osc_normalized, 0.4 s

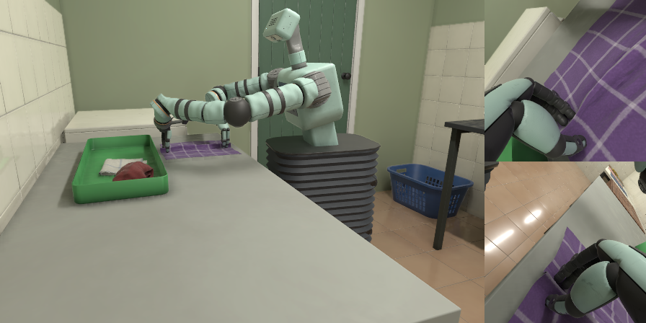R 408 35 13, 0 1 -100, -12 99 1, 17, tips 12 21 105, 17 51 106, 3 51 106. L 638 63 12, 1 -1 -100, -12 99 -1, 22, tips 12 -18 104, 18 -52 105, 3 -54 105. Base. Camera 565 1439 346, -15 -95 -28, -99 16 0

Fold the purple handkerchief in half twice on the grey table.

[0.000, 0.000, 0.000, 0.000, 0.000, 0.000, 0.98, 0.005, 0.032, 0.001, 0.000, -0.051, -0.002, 0.000, -0.045, 0.001, 0.000, 0.000, 0.000, 0.000, 0.000, 0.000, 0.76, 0.000, -0.022, 0.001, 0.000, 0.036, 0.000, 0.000, 0.031, 0.000, 0.000, 0.000, 0.000]
